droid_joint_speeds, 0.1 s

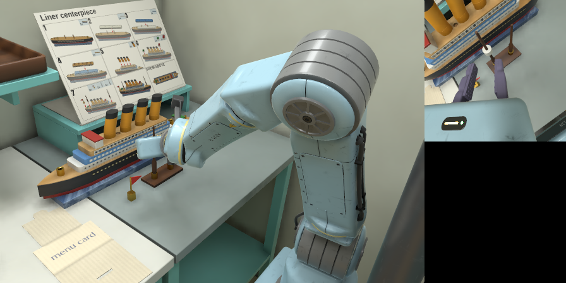R joints -96 26 -89 140 74 -18 159, 469 32 129, 75 -43 -50, -50 -87 0, 32. Torso joints 334. Camera -53 577 571, 50 -71 -49, -79 -61 6

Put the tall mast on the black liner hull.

[0.14, -0.04, 0.15, -0.02, -0.06, -0.07, 0.09, 0.56, 0.000]
